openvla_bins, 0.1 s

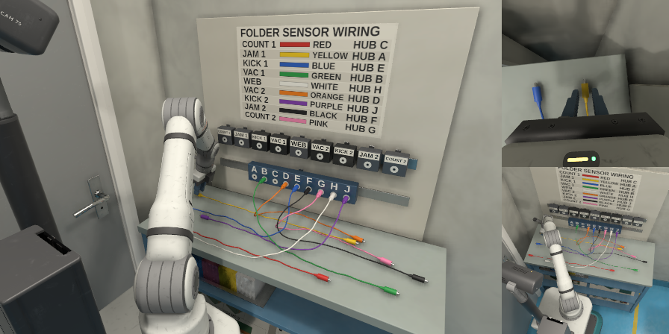R -216 97 1313, -24 76 60, 52 -42 74, 24. Base. Camera 671, -3 -90 -43

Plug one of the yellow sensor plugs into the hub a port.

128 131 129 128 128 128 57 128 128 128
